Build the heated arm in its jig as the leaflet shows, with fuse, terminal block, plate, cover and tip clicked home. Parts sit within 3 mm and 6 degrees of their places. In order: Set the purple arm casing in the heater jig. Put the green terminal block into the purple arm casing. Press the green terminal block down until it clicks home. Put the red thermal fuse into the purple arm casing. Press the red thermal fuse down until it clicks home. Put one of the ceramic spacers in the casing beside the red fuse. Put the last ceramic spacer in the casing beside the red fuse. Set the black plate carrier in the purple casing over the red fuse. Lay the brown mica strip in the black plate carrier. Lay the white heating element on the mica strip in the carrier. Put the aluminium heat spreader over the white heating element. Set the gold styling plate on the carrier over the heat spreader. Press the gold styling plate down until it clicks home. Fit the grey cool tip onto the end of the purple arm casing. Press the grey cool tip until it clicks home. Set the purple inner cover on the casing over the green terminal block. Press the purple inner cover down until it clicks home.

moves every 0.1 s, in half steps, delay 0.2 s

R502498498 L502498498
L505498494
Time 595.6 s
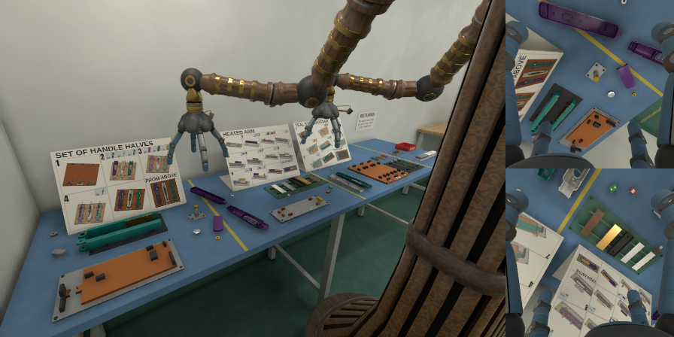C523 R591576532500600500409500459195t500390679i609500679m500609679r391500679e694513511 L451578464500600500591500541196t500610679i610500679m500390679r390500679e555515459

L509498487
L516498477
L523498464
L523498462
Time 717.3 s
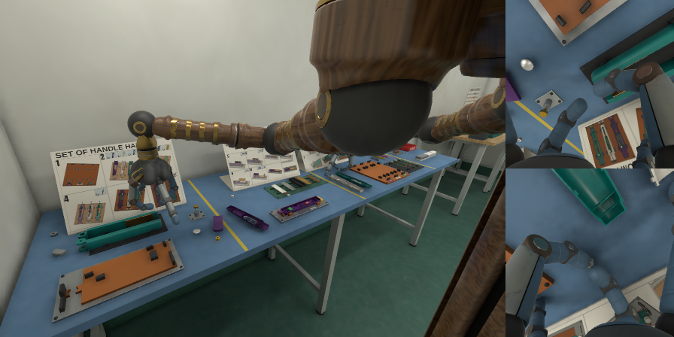C523 R635630566500600500439500579006t500487662i624500673m500512662r375500672e684549473 L422608420500600500428500431019t500519663i646500657m500481663r358500661e525549429

R493416491500498500500
R480422472500488500500e511468509
R464440449500476498500
R450458430500468498500
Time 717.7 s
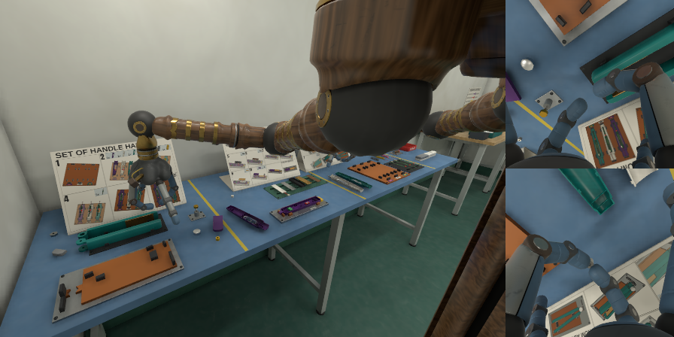C523 R633614563500600501436499577006t500487662i621500674m500512662r378500674e689543473 L422608420500600500428500431019t500519663i646500657m500481663r358500661e525549429

R439474415498462500500
R434486409498458500500e507508493
R434494409498458500500e500508498
R435498411498458500500e496510498
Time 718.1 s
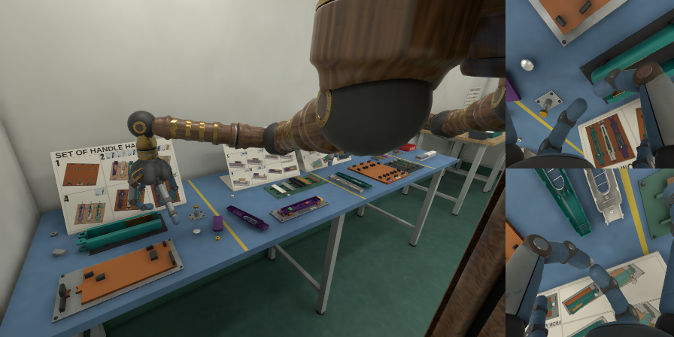C523 R619607544501600502415500553006t500487662i621500674m500512662r378500674e694544471 L422608420500600500428500431019t500519663i646500657m500481663r358500661e525549429

R434500409496458500500e490512501
R434498409496458500500e484510503
R432500407498458500500e480512504
R432500409498458500500e476508506
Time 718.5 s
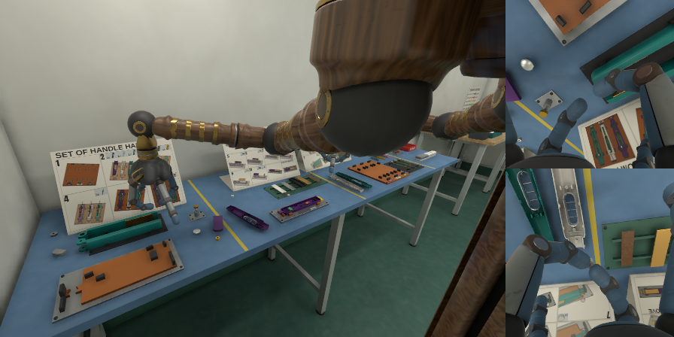C523 R605607525500600501403500524006t500487662i621500674m500512662r378500674e694546470 L422608420500600500428500431019t500519663i646500657m500481663r358500661e525549429

R434500409498458500500e473508508
R434500409498458500500e469506511
R434500409498458500500e463504513
R435498411498458500500e461504513
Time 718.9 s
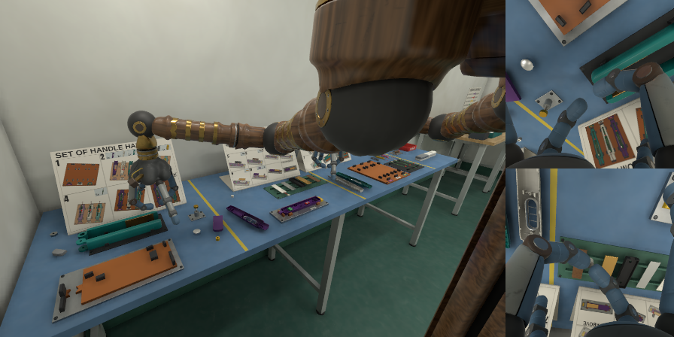C523 R590608505500600501400500491006t500487662i621500674m500512662r378500674e690547472 L422608420500600500428500431019t500519663i646500657m500481663r358500661e525549429

R435498411498458500500e453500516
R436500409498458500500
R437500411498460500500
R437502411498460502500
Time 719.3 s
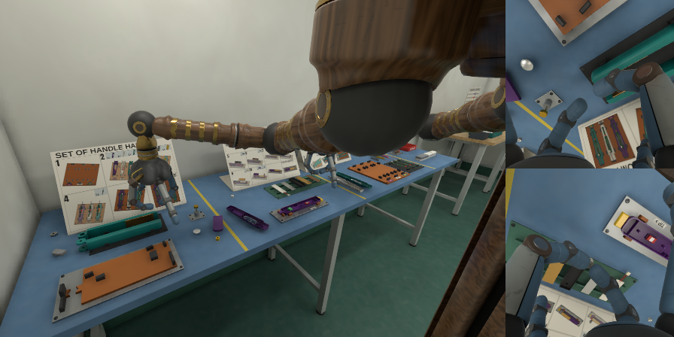C523 R576608485500600501408501460006t500487662i621500674m500512662r378500674e680547475 L422608420500600500428500431019t500519663i646500657m500481663r358500661e525549429

R437506411500458502500
R439514415500460500500e433502511
R444524422498464500500e434504507
R459538443498474500500
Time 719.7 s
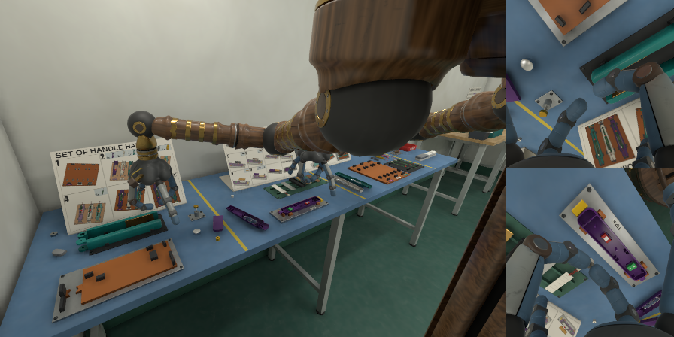C523 R563610469500600501423501437006t500487662i621500674m500512662r378500674e666548478 L422608420500600500428500431019t500519663i646500657m500481663r358500661e525549429

R479548466500486500500
R493540485500494502500
R500526494
R502512498
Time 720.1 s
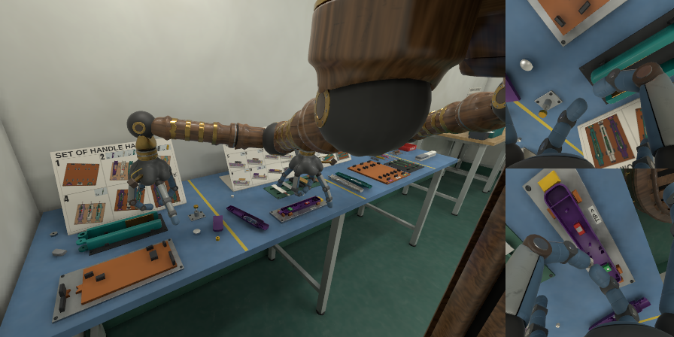C523 R557619461500600500432501427006t500487662i621500674m500512662r378500674e659552477 L422608420500600500428500431019t500519663i646500657m500481663r358500661e525549429

R502504500
hold
hold
hold
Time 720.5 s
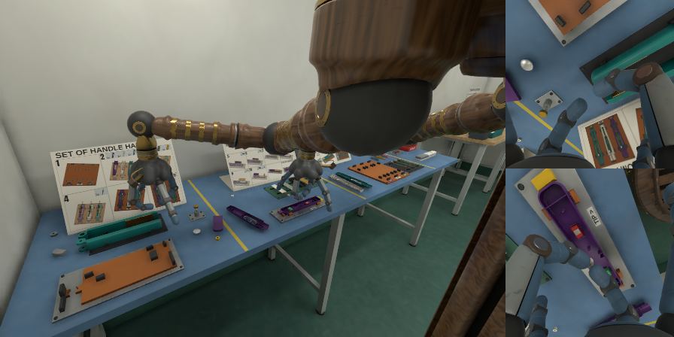C523 R557621461500600500432500427006t500487662i621500674m500512662r378500674e660553476 L422608420500600500428500431019t500519663i646500657m500481663r358500661e525549429

hold
hold
R502498500
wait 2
R502500498
hold
R502504498
R500512498
R500520498
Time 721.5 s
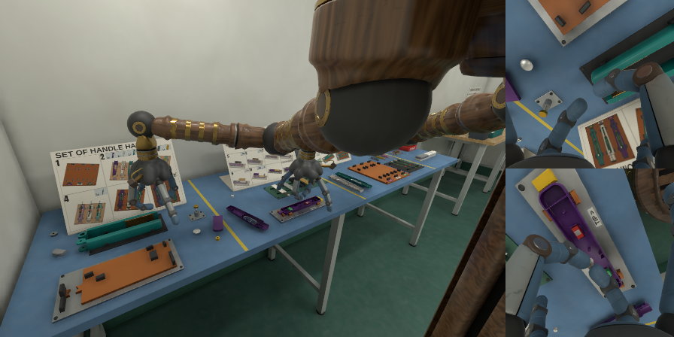C523 R557621461500600500432500427006t500487662i621500674m500512662r378500674e660554476 L422608420500600500428500431019t500519663i646500657m500481663r358500661e525549429

R500528498
R500528500
R502520498
R502510498
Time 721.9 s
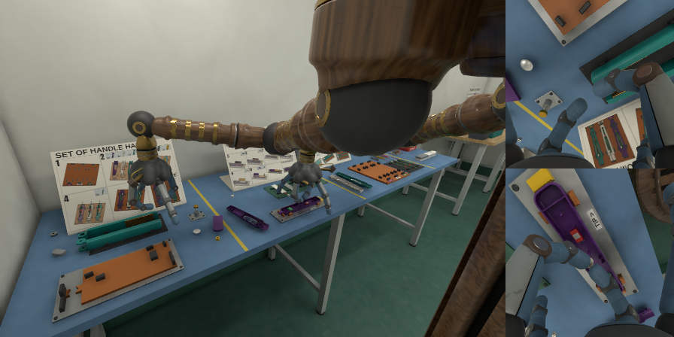C523 R557626461500600500432500427006t500487662i621500674m500512662r378500674e660556475 L422608420500600500428500431019t500519663i646500657m500481663r358500661e525549429

R502506498
R502506500
R500502500
hold
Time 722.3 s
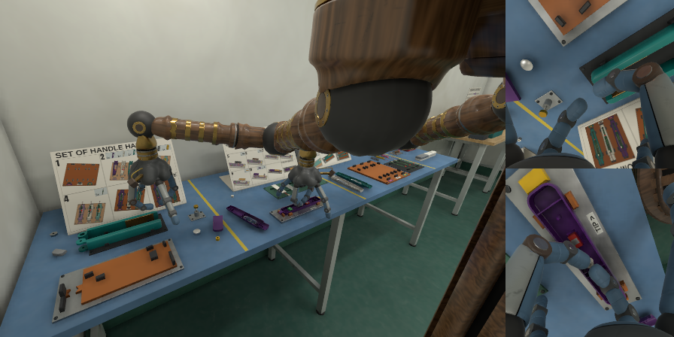C523 R557629461500600500432500427006t500487662i621500674m500512662r378500674e661558474 L422608420500600500428500431019t500519663i646500657m500481663r358500661e525549429

hold
hold
Rt500502499m500498499
Rt500500501m500499500
Rt500499500m500501500
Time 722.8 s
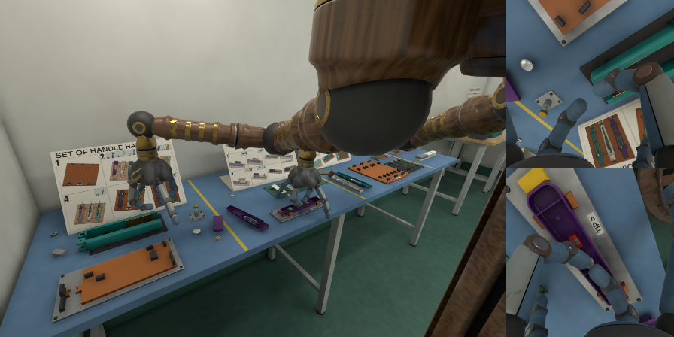C523 R557629461500600500432500427006t500487662i621500674m500512662r378500674e660557475 L422608420500600500428500431019t500519663i646500657m500481663r358500661e525549429

Rt500498500m500502500
Ri503500498m500503500r497500498
Rt500498500i512500493r487500492
R502496498i518500489r484500490
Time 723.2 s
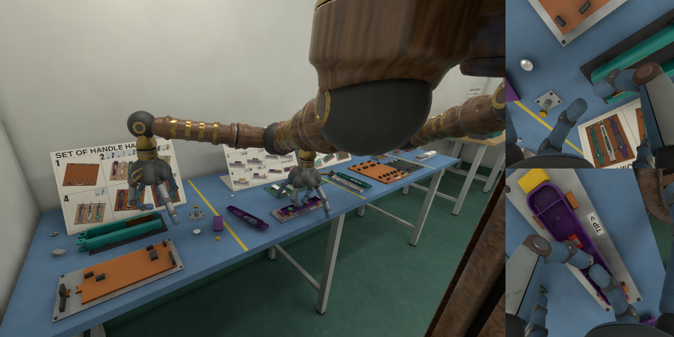C523 R557629461500600500432500427008t500486662i621500674m500513662r378500674e660557475 L422608420500600500428500431019t500519663i646500657m500481663r358500661e525549429

R502490498r486500491
R502478498i510500493r489500492
R500466498i508500494m500501500r491500493e495480510
R500458498i507500495
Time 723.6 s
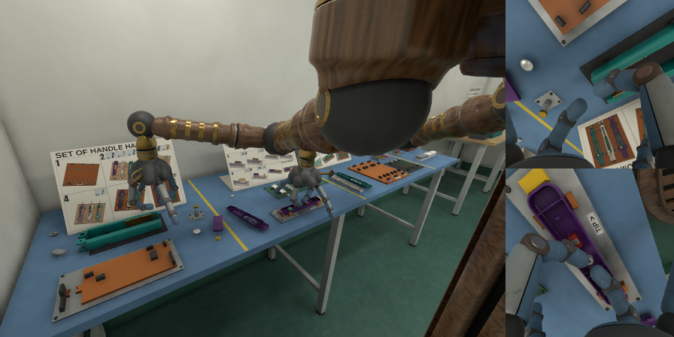C523 R557627461500600500432500427011t500484662i639500663m500515662r361500663e661557475 L422608420500600500428500431019t500519663i646500657m500481663r358500661e525549429

R502454498
R502458498
R500470498r499500499
R500484500i501500499
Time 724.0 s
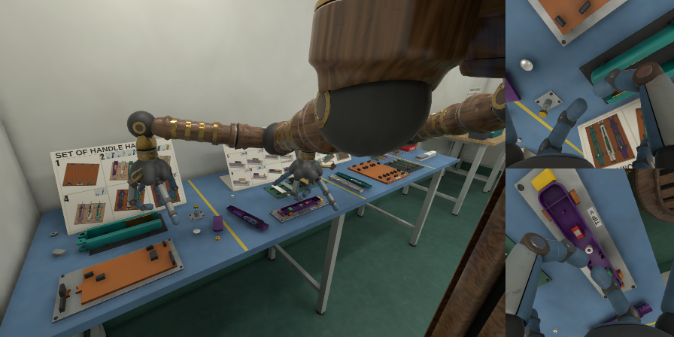C523 R557618461499600500432500427012t500484662i645500659m500516662r355500658e660552477 L422608420500600500428500431019t500519663i646500657m500481663r358500661e525549429

Ri502500498
hold
hold
hold
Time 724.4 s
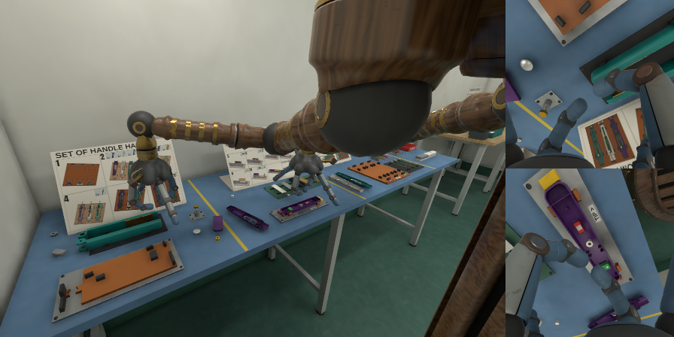C523 R557616461500600500432500427012t500484662i644500659m500516662r354500658e660551477 L422608420500600500428500431019t500519663i646500657m500481663r358500661e525549429

R506494504500502500500 L510500503
R515490511500506500500 L521502510
R532488529500512500500 L538504521
R548490546500518500500 L557506532e550502504
R563490563500524500500 L576510542498500498500e569500504
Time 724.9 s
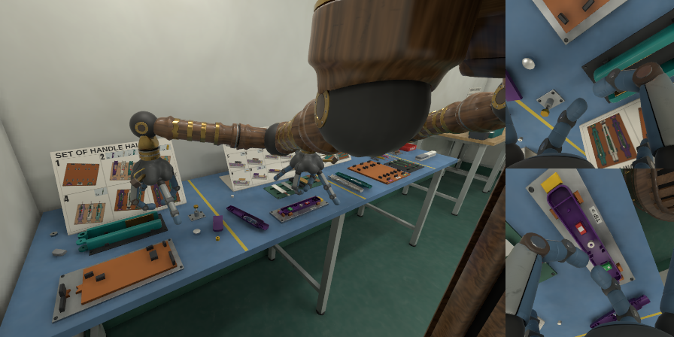C523 R559614463500600500430500429012t500484662i644500659m500516662r354500658e664551477 L425609422500600500428500431019t500519663i646500657m500481663r358500661e530550429

R574490574500530500500 L588512551e578504500
R579490578500532500500 L591512557e582506495
R577492578500532500500 L587512561500500498500e578504494
R576492576502530500500 L582512568e566496495
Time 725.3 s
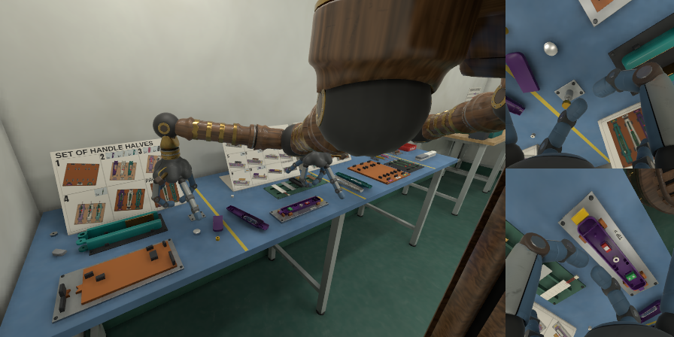C523 R574613478500600500417499444012t500484662i644500659m500516662r354500658e680550474 L442611432500600499428500431019t500519663i646500657m500481663r358500661e548551429

R576492576502530498500 L576510576498500496500e558490495
R575492578500532498500 L569504581e546486498
R575492578500532500500 L563504585e536486499
R574492576502530500500 L557502590e524486500
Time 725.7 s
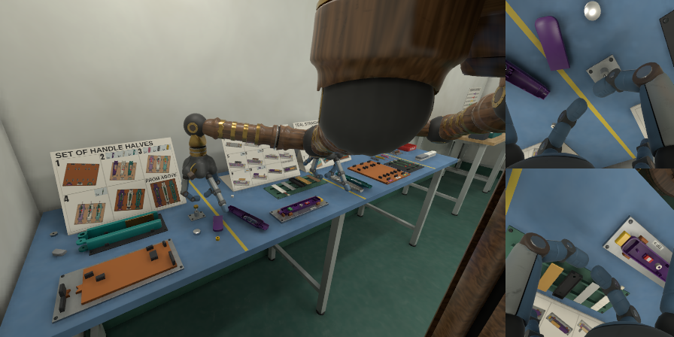C523 R591611495500600500406499466012t500484662i644500659m500516662r354500658e693548470 L460614448501600498428499430019t500519663i646500657m500481663r358500661e562549427

R576490576502530498500 L554498592500500498500e514480503
R574490576502532498500 L549500590e504480506
R574492576502532500500 L545502587e500484506
R574492576502530500500 L538506573502502498500e495488506
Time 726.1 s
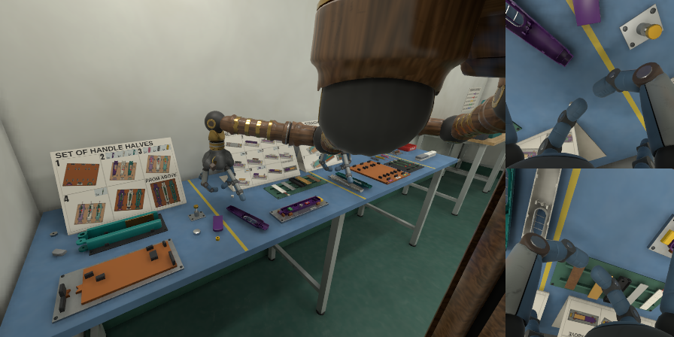C523 R608610513500600500401500489012t500484662i644500659m500516662r354500658e702546466 L473614469502600497428499430019t500519663i646500657m500481663r358500661e567545428

R572490574502530498500 L531506556e492492505
R561492561502526498500 L517510531e492498503
R546492546502520500500 L505514512
R533494533502514500500
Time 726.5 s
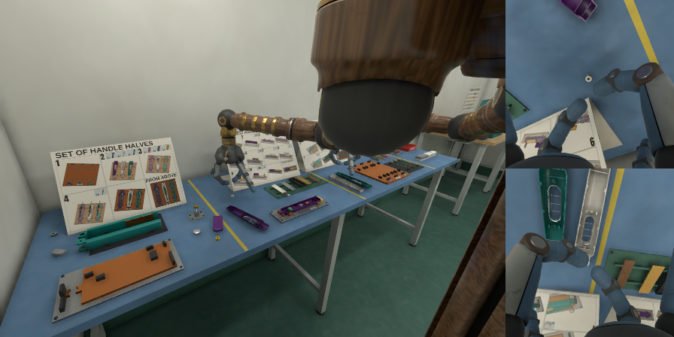C523 R625608530500600499401500513012t500484662i644500659m500516662r354500658e706544465 L482616484503600496428499431019t500519663i646500657m500481663r358500661e567544428

R524496522502510498500
R511496511e496492504 L500498498
R502496502e496492504
hold
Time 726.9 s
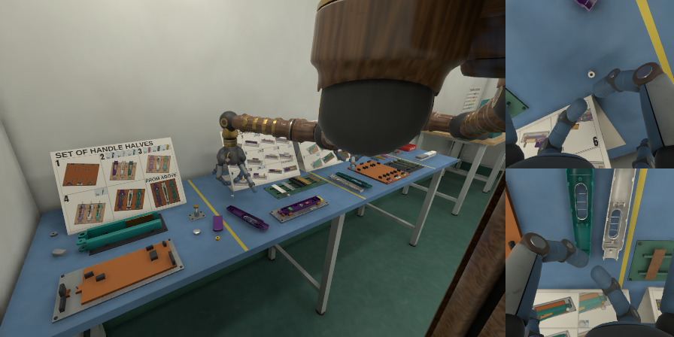C523 R632608537500600500403500523012t500484662i644500659m500516662r354500658e707543465 L482617485503600497428500431019t500519663i646500657m500481663r358500661e566544428

L500500496
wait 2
R498498496
R496498496
hold
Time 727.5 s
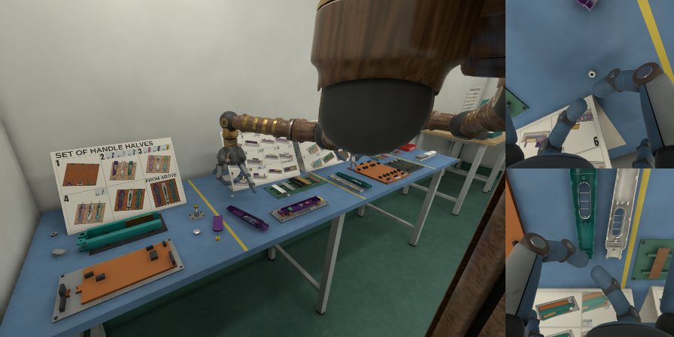C523 R632608537500600500403500522012t500484662i644500659m500516662r354500658e707542465 L482617485503600497428500431019t500519663i646500657m500481663r358500661e567544428

hold
R500496496
hold
L498504498
L498514496
L498530496
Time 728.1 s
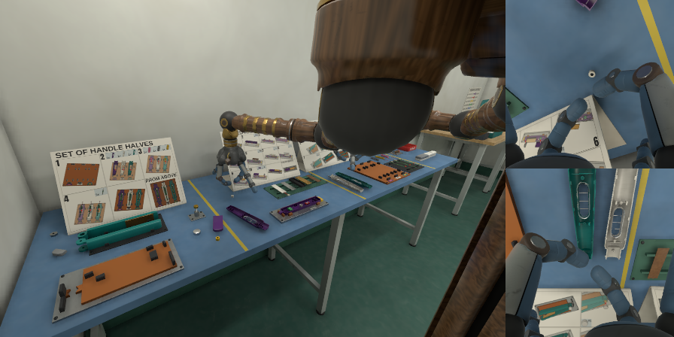C523 R632608537500600500403500522012t500484662i644500659m500516662r354500658e707542465 L482618485503600497428500431019t500519663i646500657m500481663r358500661e566544428

L498550496
L498558496
L498552496e488520495
L500536498
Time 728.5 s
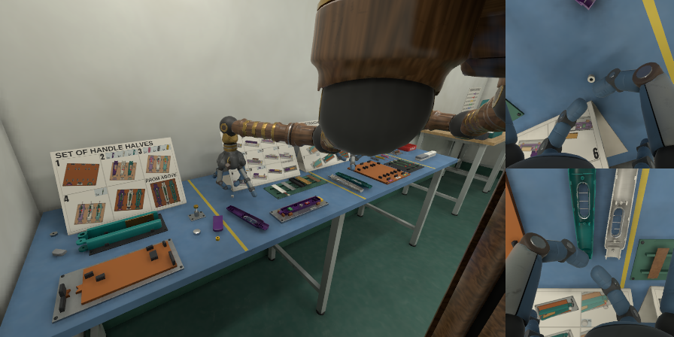C523 R632608537500600500403500522012t500484662i644500659m500516662r354500658e707542465 L481628484503600497428500431019t500519663i646500657m500481663r358500661e565550427

L500522498
L500512496
hold
L500500498r494500494
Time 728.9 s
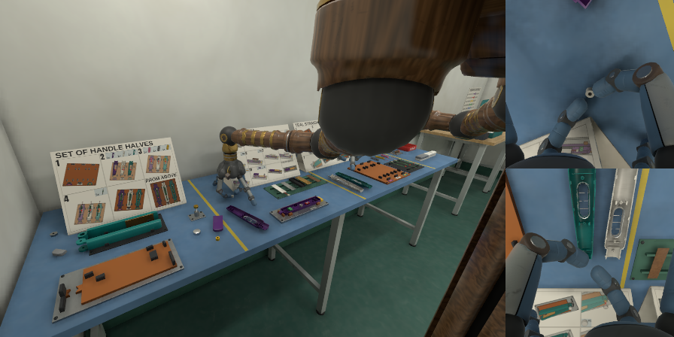C523 R632608537500600500403500522012t500484662i644500659m500516662r354500658e707542465 L481634485503600497428500431019t500519663i646500657m500481663r358500661e564552426

Lr493500494
Lr495500495
Lt500495500m500505500r498500498
Lr501500501
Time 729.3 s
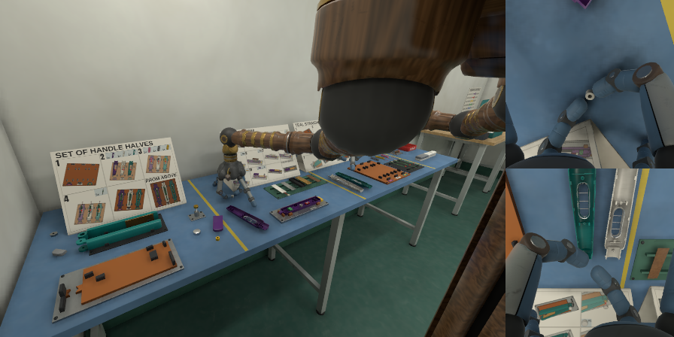C523 R632608537500600500403500522012t500484662i644500659m500516662r354500658e707542465 L482634484503600497428500431019t500519663i646500657m500481663r353500657e564552426

Lt500495500m500505500
Lt500495500m500505500
Lt500495500m500505500
Lt500499499i499500501m500502498
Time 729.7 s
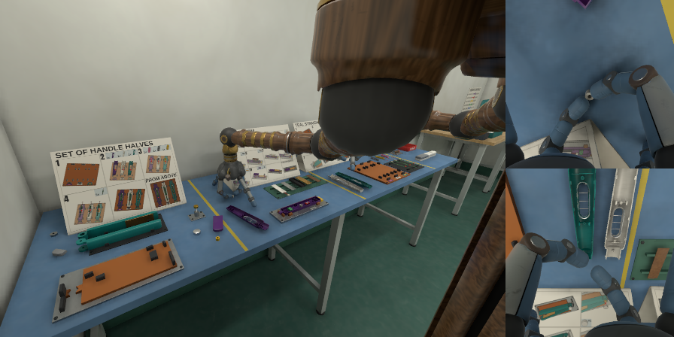C523 R632608537500600500403500522012t500484662i644500659m500516662r354500658e707542465 L482634484503600497428500431009t500514663i646500657m500486663r354500657e564552426

Lt500498497i494500505m500505495r504500503
Lt500498496i492500506r508500507
Lt500496497i492500506m500506497
Li492500506r508500506
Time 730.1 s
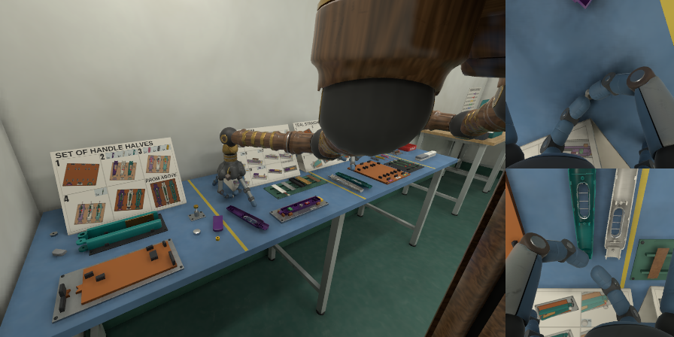C523 R632608537500600500403500522012t500484662i644500659m500516662r354500658e707542465 L482634485503600497428500431006t500512663i643500660m500487662r356500660e564552426

Li492500506r508500506
Li492500505m500505497
Li492500505r508500506
L500498496i492500505
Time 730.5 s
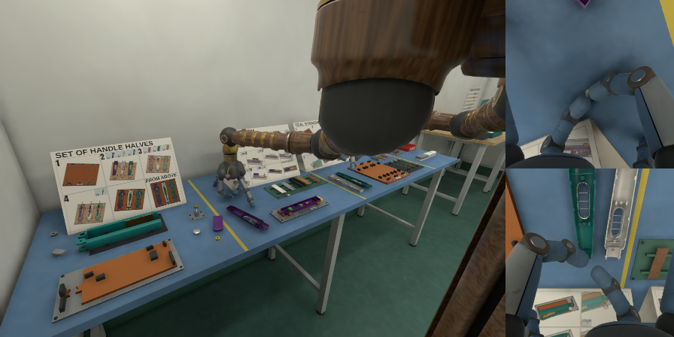C523 R632608537500600500403500522012t500484662i644500659m500516662r354500658e707542465 L481634485503600498428500431005t500512663i631500668m500488663r362500664e564552426

L500490496
L500474496i494500503
L500454498
L502438496e501468512
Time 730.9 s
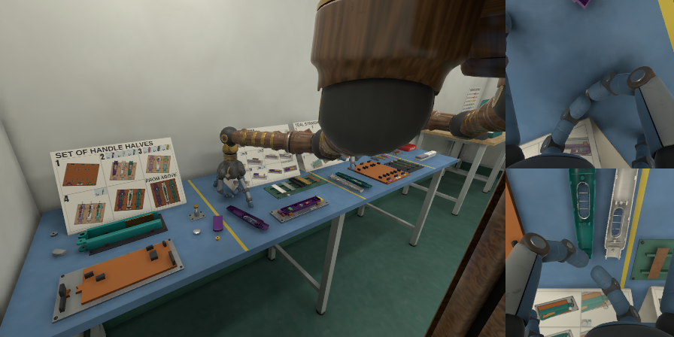C523 R632608537500600500403500522012t500484662i644500659m500516662r354500658e707543465 L481632484503600498428500431005t500512663i624500673m500488663r367500668e565551426

L505430490r502500501e509464511
L516436473500504500500
L530454445498508500500
L548474428500510500500r503500502e568510474
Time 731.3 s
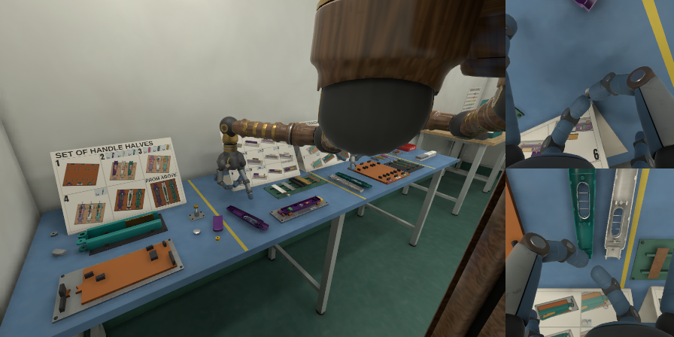C523 R632608537500600500403500522012t500484662i644500659m500516662r354500658e707543465 L482619483503600498428500431005t500512663i621500674m500488663r370500670e569545427

L564490419500514500500e581518463
L578498427498516500500e587520455
L592500448498514500500e584518451
L604502470498514500500e584512447
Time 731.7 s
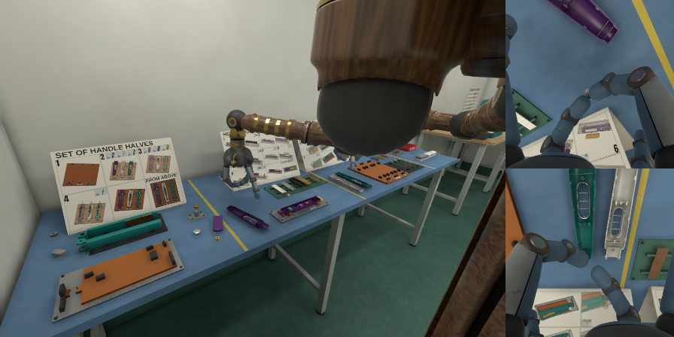C523 R632608537500600500403500522012t500484662i644500659m500516662r354500658e707542465 L494614468502600498422501438005t500512663i621500674m500488663r373500672e588548419

L609502485498516500500e580508445
L610500499500516500500e572502448
L611500507500514500500e566498449
L609500511500514498500e558496451
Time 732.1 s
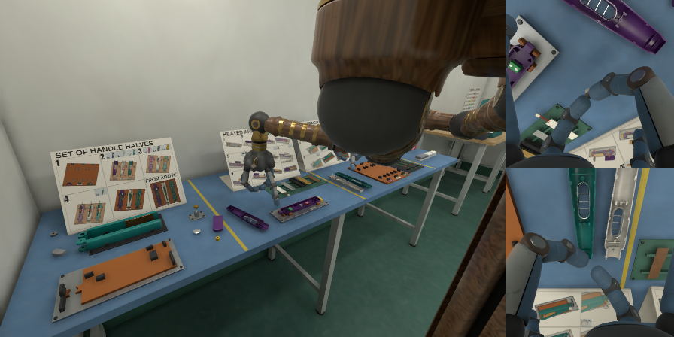C523 R632608537500600500403500522012t500484662i644500659m500516662r354500658e707543465 L517614463501600498415500447005t500512663i621500674m500488663r374500672e606550406

L607500513500514498500e550496454
L607500513500514500500e548494454
L610500515500516500500e544494454
L606502516502516500500e539494457
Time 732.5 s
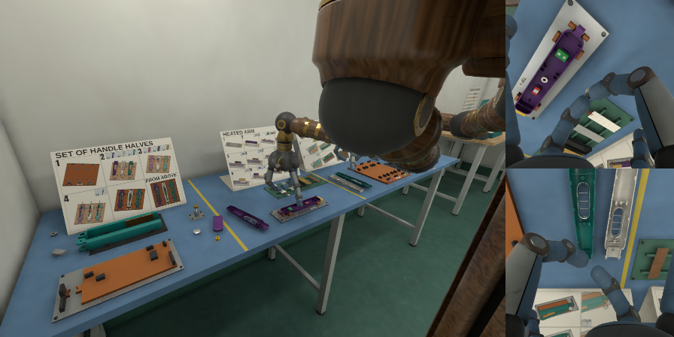C523 R632608537500600500403500522012t500484662i644500659m500516662r354500658e707543465 L541614466500600499410500457005t500512663i621500674m500488663r374500672e619549394

L599506514502514500500e533496459
L587512511502512498500e523500468
L567520507502508498500e514504477
L540522503502506498500
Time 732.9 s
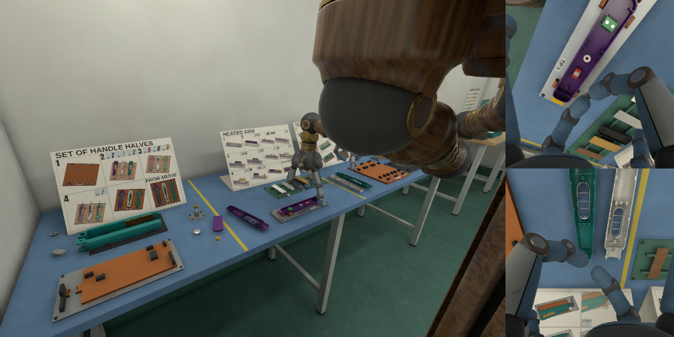C523 R632608537500600500403500522012t500484662i644500659m500516662r354500658e707542465 L564615469499600499406499467005t500512663i621500674m500488663r374500672e627549384

L516522501
L502516498
hold
L498500498500500500500t500497498m500506495
